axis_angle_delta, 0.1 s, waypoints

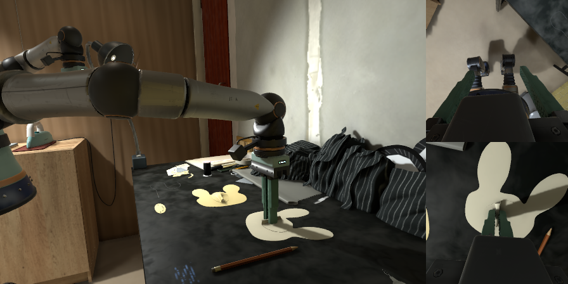R 289 -702 15, 0 0 -100, -63 -77 0, 6. L 342 -65 255, 0 0 -100, 0 -100 0, 80. Camera -241 -841 266, 88 45 -16, 44 -89 -5

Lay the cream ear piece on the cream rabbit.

right position: 0.0 0.0 0.2; rotation: -0.06 0.22 0.97 0.7; gripper: 2.6
left position: 0.0 0.0 0.0
